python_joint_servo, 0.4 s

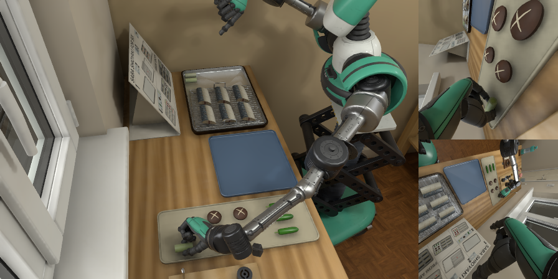R joints 124 10 -59 73 84 -98 -56, 535 33 419, 70 -22 -69, -16 88 -44, 72, tips 15 -12 123, 15 105 124, 6 43 74, -10 40 66, -21 40 59. L joints 83 57 -66 20 129 -74 -143, 608 608 20, 62 17 -76, -20 98 5, 9, tips 15 -30 125, 15 -64 126, 7 -44 74, -10 -41 66, -22 -39 59. Torso joints 183. Base. Camera 524 1075 890, 3 -72 -70, -100 -4 0
right.servo_j([2.160, 0.178, -1.030, 1.282, 1.475, -1.705, -0.976])
right.gripper.move(0.072)
right.move_thumb(0.015, -0.012, 0.123)
right.move_index(0.015, 0.105, 0.124)
right.move_middle(0.006, 0.043, 0.074)
right.move_ring(-0.010, 0.040, 0.066)
right.move_little(-0.021, 0.040, 0.059)
left.servo_j([1.441, 1.002, -1.144, 0.352, 2.256, -1.293, -2.488])
left.gripper.move(0.009)
left.move_thumb(0.015, -0.030, 0.125)
left.move_index(0.015, -0.064, 0.126)
left.move_middle(0.007, -0.044, 0.074)
left.move_ring(-0.010, -0.041, 0.066)
left.move_little(-0.022, -0.039, 0.059)
torso.move(0.183)
base.move(0.000, 0.000, 0.000)

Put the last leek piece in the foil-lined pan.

left.servo_j([1.433, 1.022, -1.142, 0.390, 2.257, -1.283, -2.471])
left.gripper.move(0.000)
left.move_thumb(0.016, -0.039, 0.122)
left.move_index(0.016, -0.056, 0.123)
left.move_middle(0.007, -0.044, 0.070)
left.move_ring(-0.010, -0.041, 0.062)
left.move_little(-0.020, -0.039, 0.055)
